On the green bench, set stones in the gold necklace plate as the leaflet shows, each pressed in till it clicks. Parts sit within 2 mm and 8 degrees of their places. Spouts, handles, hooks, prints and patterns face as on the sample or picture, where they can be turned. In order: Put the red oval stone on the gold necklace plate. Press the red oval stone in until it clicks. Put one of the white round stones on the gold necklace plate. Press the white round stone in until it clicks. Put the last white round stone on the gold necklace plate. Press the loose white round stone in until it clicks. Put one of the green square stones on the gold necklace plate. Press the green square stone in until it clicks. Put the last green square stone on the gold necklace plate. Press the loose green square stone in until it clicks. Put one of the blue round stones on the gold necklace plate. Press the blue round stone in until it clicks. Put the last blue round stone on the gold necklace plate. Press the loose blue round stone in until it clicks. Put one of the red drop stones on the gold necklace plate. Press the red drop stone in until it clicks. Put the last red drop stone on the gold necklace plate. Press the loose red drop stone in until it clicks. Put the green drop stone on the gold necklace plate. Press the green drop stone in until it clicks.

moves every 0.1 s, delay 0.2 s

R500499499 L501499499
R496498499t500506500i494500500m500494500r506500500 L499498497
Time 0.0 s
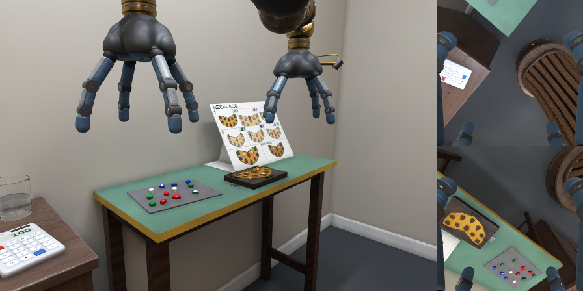C511 R557521454500600500422500437195t500390679i609500679m500609679r391500679e525463356 L467515383500600500578500563196t500610679i610500679m500390679r390500679e431461287

R490497498t500512500i489500500m500489500r511500500 L496497494
R480495498501502500500t500511500i489500500m500489500r511500500 L491494490
R469492497501504500500t500508500i489500500m500489500r511500500 L487491485
R460490496500505500500t500506500i489500500m500489500r511500500e477485495 L482488480e489496482
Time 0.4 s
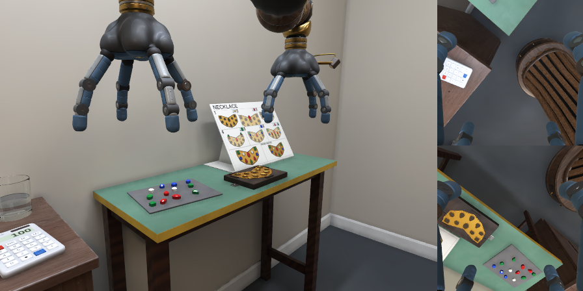C511 R554520454500600500422500437182t500400679i601500679m500601679r399500679e525462355 L466515382500600500578500563196t500610679i610500679m500390679r390500679e431461286

R454489497500506500500t500505500i489500500m500489500r511500500e473482495 L478486476e486494479
R452488497500508500500t500506500i489500500m500489500r511500500e474481494 L476484474e487494476
R452488497500509500500t500507500i489500500m500489500r511500500e476481494 L476484474e488494476
R453488497500509500500t500508500i489500500m500489500r511500500e476480495 L476484474e488493476
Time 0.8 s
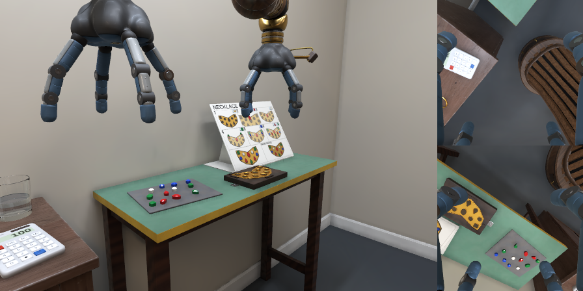C511 R536516453500600500417500444160t500408679i587500679m500587679r413500679e516457351 L457509373500600501578500563196t500610679i610500679m500390679r390500679e427460277

R453489497500509500500t500508500i489500500m500489500r511500500e477480496 L476484473e488492476
R453489497500509500500t500509500i489500500m500489500r511500500e478480496 L477483473e488491476
R453488498500509500500t500509500i489500500m500489500r511500500e479479497 L476483474e489490476
R453489498500508501500t500509500i488500500m500488500r512500500e480479498 L477484475e482483477
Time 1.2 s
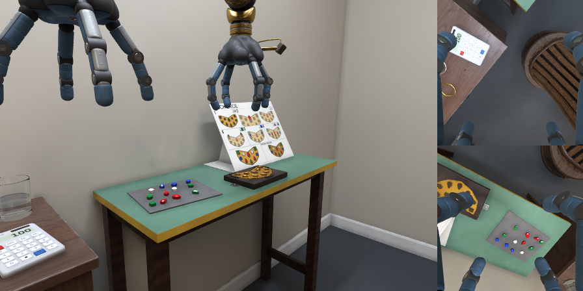C511 R515511451500600500410500457137t500418679i574500679m500574679r426500679e505448348 L447502361500600501578499563196t500610679i610500679m500390679r390500679e422457265

R453489498500508501500t500509500i488500500m500488500r512500500e482480499 L478485476e474475478
R458489498500507501500t500510500i495500500m500495500r505500500e484482499 L481487479e474474481
R464490499501505500500t500511500i495500500m500495500r505500500e487484500 L485489483e476474484
R473493499500503500500t500512500 L490491488e482480489
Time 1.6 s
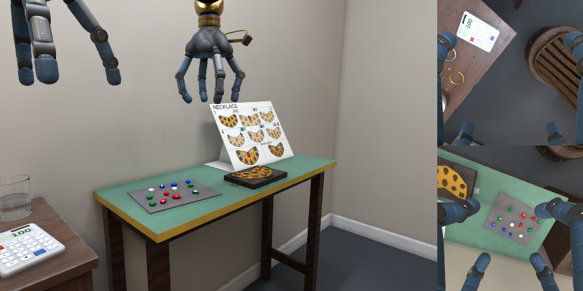C511 R493506450500600500405500469111t500430679i560500679m500560679r440500679e497440346 L436496350500600501578500563196t500610679i610500679m500390679r390500679e415450253

R482495498500502501500t500505499i488500498m500488498r512500498 L494493492e491489493
R492497499t500519494i469500490m500469490r531500490 L498496495
Rt500506499i495500499m500495499r505500499
Rt500498501i511500502m500511502r489500502
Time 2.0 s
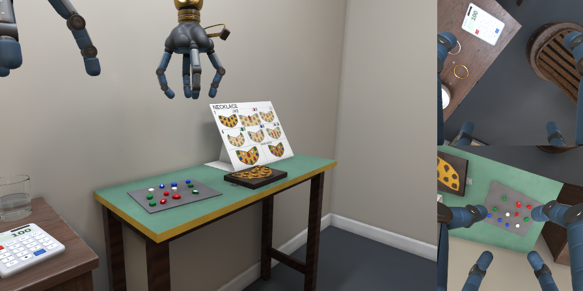C511 R482504449500600500404500473091t500442679i552500678m500552678r448500678e492434346 L431493345500600500578500563196t500610679i610500679m500390679r390500679e408442247

Rt500492503
R501500500i510500502
hold
hold
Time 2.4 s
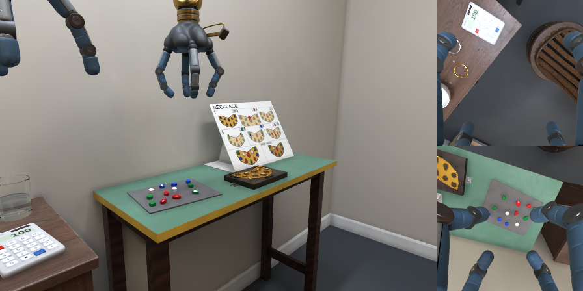C511 R482504450500600500404500473089t500444678i553500678m500553678r447500678e492434345 L431492345500600500578500563196t500610679i610500679m500390679r390500679e408442246

R503499500 L502499500
hold
hold
L502499500
R502501499 L502501500
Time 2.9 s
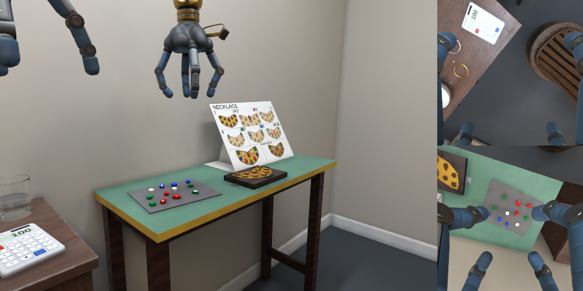C511 R482504450500600500404500473094t500443679i556500679m500557679r443500679e492434346 L431492345500600500578500563196t500610679i610500679m500390679r390500679e408442246

R502506499e500506502 L502506499e499506501
R501513500e499514503 L502513499e499514501
R501520500e499519503 L502519500e499520501
R501524500e500521503 L501523500e500522501
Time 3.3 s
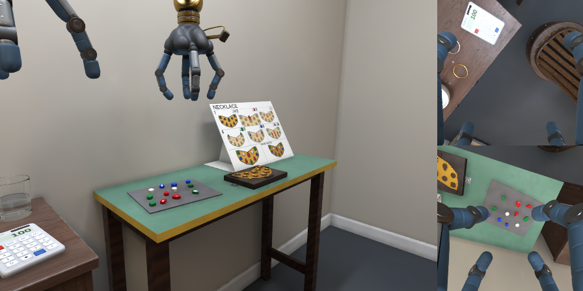C511 R482506449500600500404500473094t500443679i556500679m500557679r443500679e492435345 L432495345500600500578500563196t500610679i610500679m500390679r390500679e408443246

R502526500e502523502 L501526500e501523500
R502523500e501522502 L502523500e501522500
R502520499e500520502 L502520500e500520501
R502517499e499519502 L502517499e499519501
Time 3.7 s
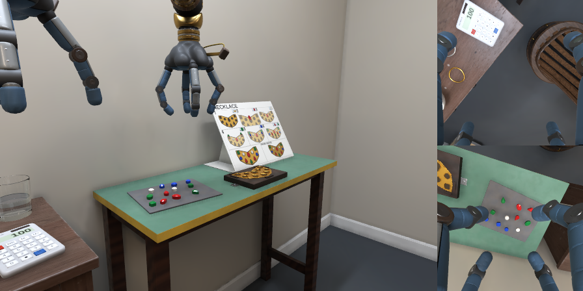C511 R482517450500600500404500473094t500443679i556500679m500557679r443500679e493445346 L431506345500600500578500563196t500610679i610500679m500390679r390500679e408452246

R502519500e500520503 L502519499e499520501
R501520500e500520503 L502519500e499520501
R501519500e499519502 L501519500e499520502
R501519500e499520502 L501519500e499520501
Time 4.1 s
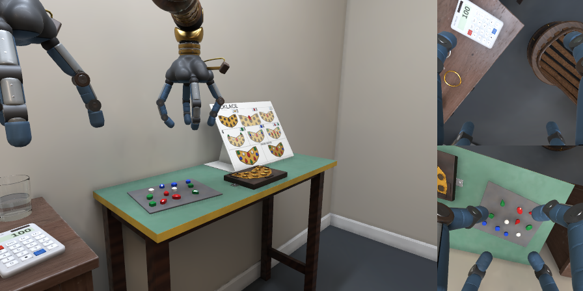C511 R482526450500600500404500473094t500443679i556500679m500557679r443500679e493454346 L432514345500600500578500563196t500610679i610500679m500390679r390500679e408461246

R502520500e500520502 L502520500e500521501
R502519499e500519502 L502519500e500520501
R501516499e499518502 L502516500e499519502
R501511500e497516502 L501511500e497517503
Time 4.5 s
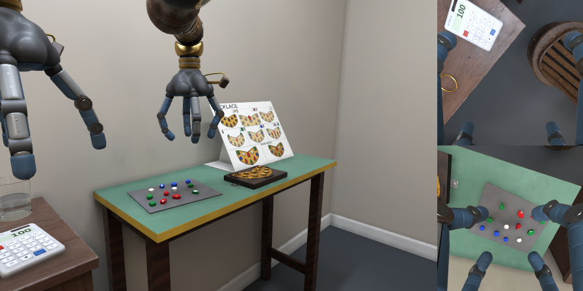C511 R482535450500600500404500473094t500443679i556500679m500557679r443500679e493463346 L432523345500600500578500563196t500610679i610500679m500390679r390500679e408470246

hold
R502500500
L502499499
R502501499
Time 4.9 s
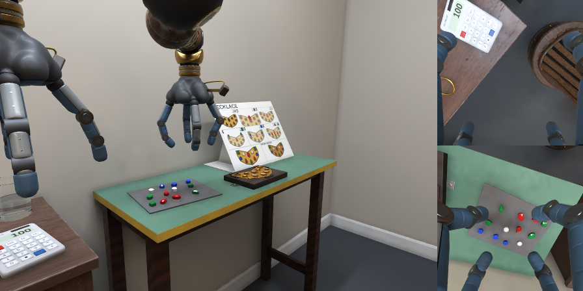C511 R482538450500600500404500473094t500443679i556500679m500557679r443500679e492469345 L431527345500600500577500563196t500610679i610500679m500390679r390500679e407477246

hold
Rt500502500i498500500m500498500r502500500
R500502500t500508500i492500500m500493500r507500500
R499504500500499500500t500512500i488500500m500489500r511500500
R498505500500498500500t500512500i488500500m500489500r511500500
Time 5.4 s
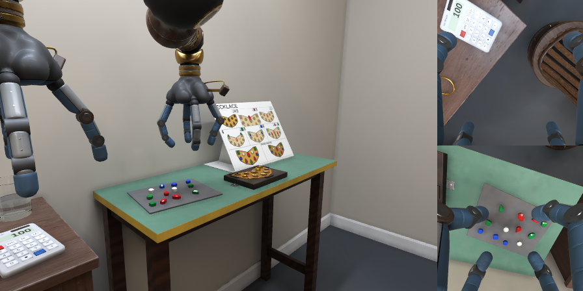C511 R482538449500600500404500473093t500444679i556500679m500557679r443500679e492469345 L432527345500600500578500563196t500610679i610500679m500390679r390500679e407476246

R497505499t500512500i488500500m500489500r511500500
R496506499500498500500t500512500i488500500m500489500r511500500
R495509499500497500500t500512500i488500500m500489500r511500500
R494511499500496501500t500512500i487500500m500488500r512500500
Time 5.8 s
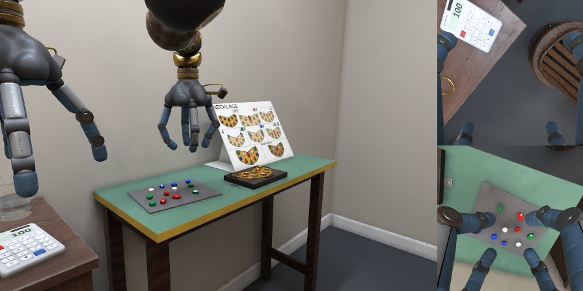C511 R480541449500600500404500472066t500458679i543500679m500544679r456500679e493470346 L432527345500600500578500563196t500610679i610500679m500390679r390500679e407476246

R493512499500495501500t500505500i489500500m500488500r512500500
R492513499500495500500t500505500i494500500m500493500r507500500
R491514499500495500500t500503500i496500500m500495500r505500500
R490514499500495500500t500504498i494500497m500496498r504500498e501501503
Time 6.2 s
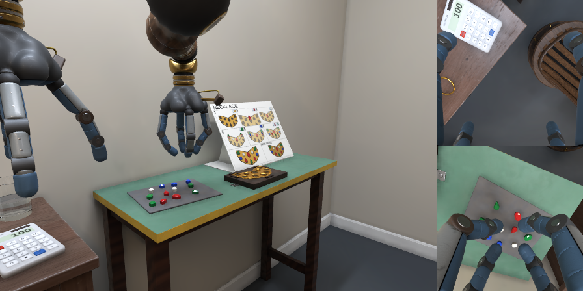C511 R478545449500600500406500467041t500472679i530500679m500533679r467500679e494471346 L432527345500600500578500563196t500610679i610500679m500390679r390500679e407476246

R490515499501494501500t500512494i482500491m500484492r516500492e501501504
R490516499501494501500t500500501i501500500m500498500r502500500
R490516498500494500500t500497502
R491514499500495500500i509500504
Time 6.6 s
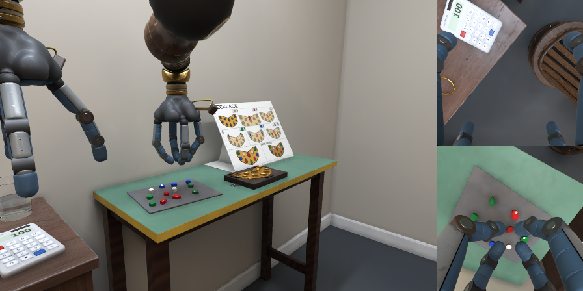C511 R472552449500600500409500458024t500478677i519500676m500522676r478500676e495472347 L432527345500600500578500563196t500610679i610500679m500390679r390500679e407477246

R492512499500495501500
R492511499500495501500
R493511499500495501500
R494510499500496501500
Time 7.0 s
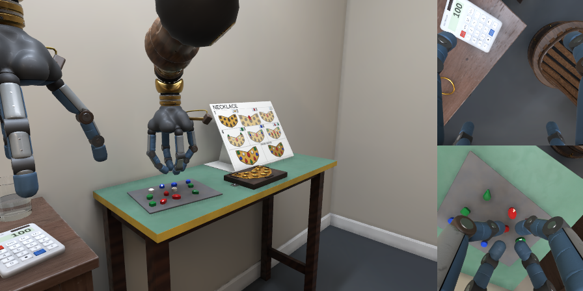C511 R468559448500600500413500451028t500476679i524500678m500524678r476500678e497474349 L432527345500600500578500563196t500610679i610500679m500390679r390500679e408476246

R495508499501497500500
R496506499501497500500
R498505499
R499504500500498501500
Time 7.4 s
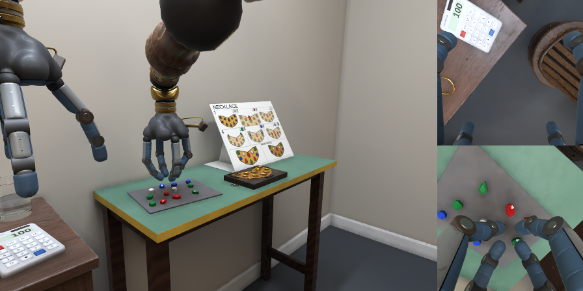C511 R464563448500600500416500445029t500476679i524500678m500524678r476500678e498475350 L432527345500600500578500563196t500610679i610500679m500390679r390500679e408476246

R499503500
hold
R500500499
hold
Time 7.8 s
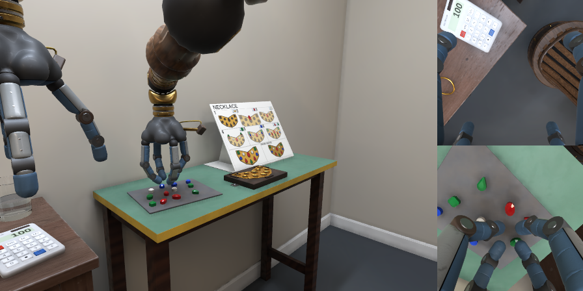C511 R463565448500600500418500443029t500476679i524500678m500524678r476500678e498476351 L432527345500600500578500563196t500610679i610500679m500390679r390500679e408476246

hold
hold
hold
R507503499500499500500e500500501
R514508498500498500500e503503500
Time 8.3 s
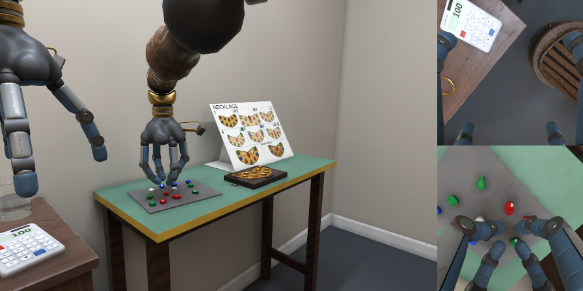C511 R463566448500600500418500443029t500476679i524500678m500524678r476500678e498476351 L432527345500600500578500563196t500610679i610500679m500390679r390500679e408476246

R518514498500498500500e507508500
R519518498500498500500
R514519498
R507516498500499500500
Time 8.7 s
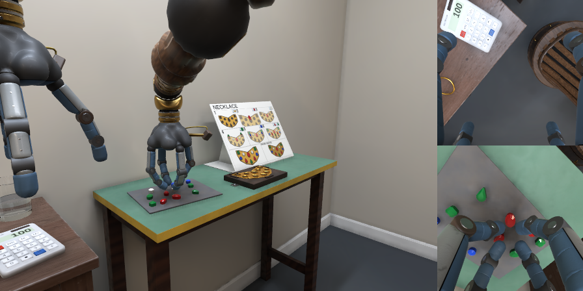C511 R468570447500600500419500441029t500476679i524500678m500524678r476500678e500478350 L432527345500600500578500563196t500610679i610500679m500390679r390500679e408476246

R502512499
R501507500
R501503500
hold
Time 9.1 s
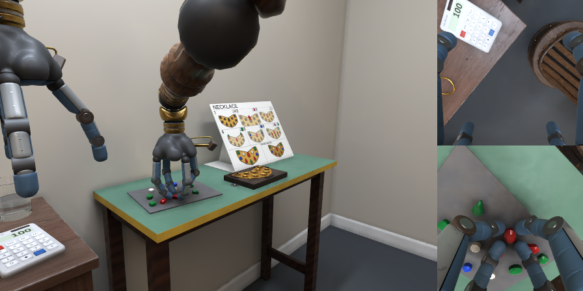C511 R470577447500600500420500440029t500476679i524500678m500524678r476500678e503481350 L432527345500600500578500563196t500610679i610500679m500390679r390500679e407476246

hold
R502501500m500501500
hold
Rm500501501
R501502500t500499501m500501501r499500501
Ri501500501
hold
Rt500502501i498500501m500499501r502500501
Rt500505500i496500500m500496500r505500500
Rt500505500i495500500m500495500
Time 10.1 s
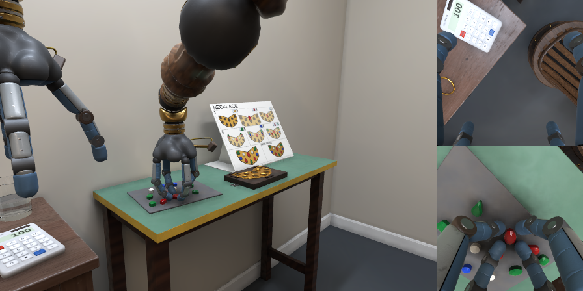C511 R470577447500600500420500440028t500476679i524500679m500524679r476500679e504482351 L432527345500600500578500563196t500610679i610500679m500390679r390500679e407476246

Rt500503498i496500498m500497498r504500498
Rt500504498i492500497m500493497r507500497
R502502500t500504498r507500497
hold
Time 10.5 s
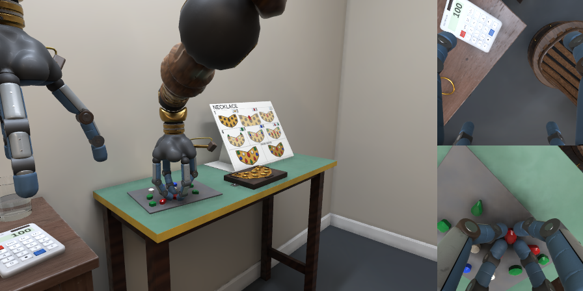C511 R470577447500600500420500440021t500481679i521500679m500521679r480500679e503481351 L432527345500600500578500563196t500610679i610500679m500390679r390500679e407477246

hold
hold
R502497500
R503492500
R505484503500501500500e494494501
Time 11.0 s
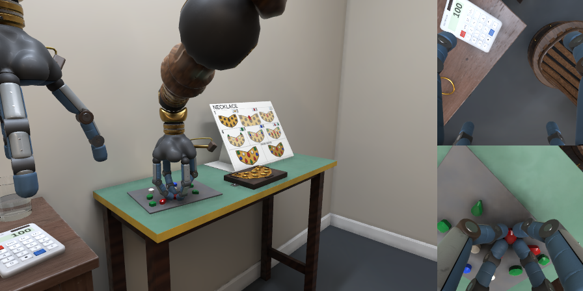C511 R470578447500600500420500440018t500482678i519500678m500519678r482500678e504482351 L432527345500600500578500563196t500610679i610500679m500390679r390500679e407477246

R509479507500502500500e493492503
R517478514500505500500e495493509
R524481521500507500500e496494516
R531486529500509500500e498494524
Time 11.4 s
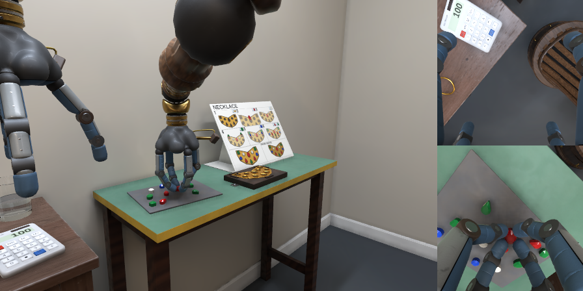C511 R473571449500600500419500442018t500482678i519500678m500519678r482500678e502480350 L432527345500600500578500563196t500610679i610500679m500390679r390500679e407476246

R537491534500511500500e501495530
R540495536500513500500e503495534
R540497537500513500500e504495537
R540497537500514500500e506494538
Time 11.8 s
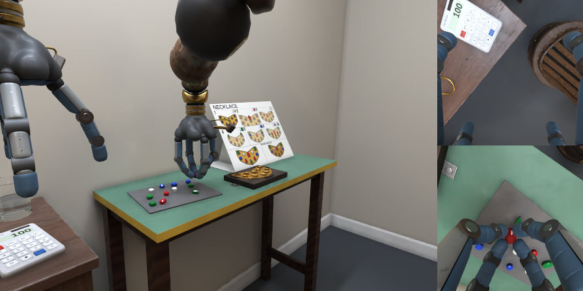C511 R485566460500600500412500452018t500482678i519500678m500519678r482500678e501478359 L432527345500600500578500563196t500610679i610500679m500390679r390500679e408476246

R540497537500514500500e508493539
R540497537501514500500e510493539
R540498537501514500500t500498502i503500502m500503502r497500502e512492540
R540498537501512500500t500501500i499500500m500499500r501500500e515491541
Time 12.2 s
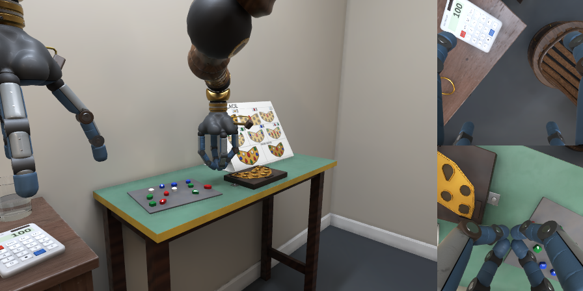C511 R504564479500600500403500474011t500485677i515500676m500515676r487500676e503475375 L432527345500600500578500563196t500610679i610500679m500390679r390500679e408476246

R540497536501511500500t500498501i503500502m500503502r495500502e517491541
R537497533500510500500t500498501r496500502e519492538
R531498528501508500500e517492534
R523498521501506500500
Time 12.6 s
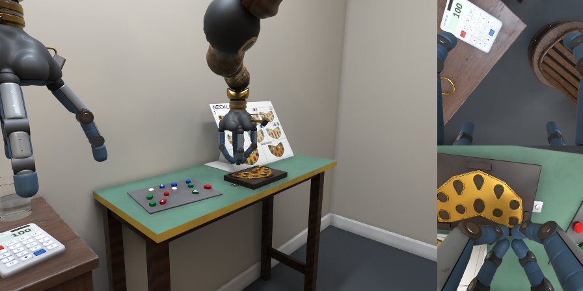C511 R520564496500600500400500493014t500483678i516500678m500516678r484500677e509471392 L432527345500600500578500563196t500610679i610500679m500390679r390500679e408476246

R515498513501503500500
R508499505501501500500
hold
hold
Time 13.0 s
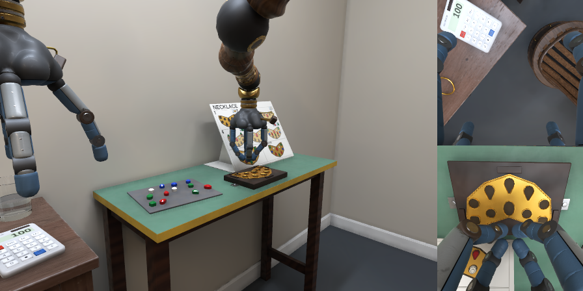C511 R529563504500600500400500500017t500482679i517500678m500518678r482500679e515469403 L432527345500600500578500563196t500610679i610500679m500390679r390500679e408476246

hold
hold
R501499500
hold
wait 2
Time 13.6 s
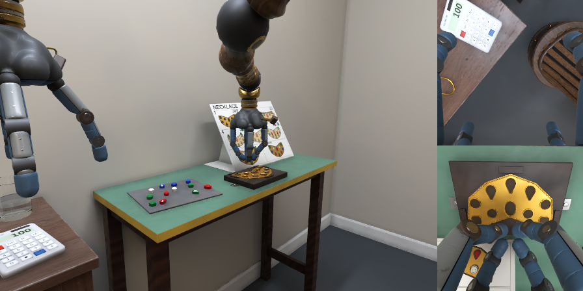C511 R529563504500600500400500500017t500482679i518500678m500518678r482500679e515469403 L432527345500600500578500563196t500610679i610500679m500390679r390500679e408476246

R495499495t500495500i506500500m500505500r495500500
R489500490500498500500
R480501484500495500500
R472503478500492500500m500502501
R465504473500490500500e486505475
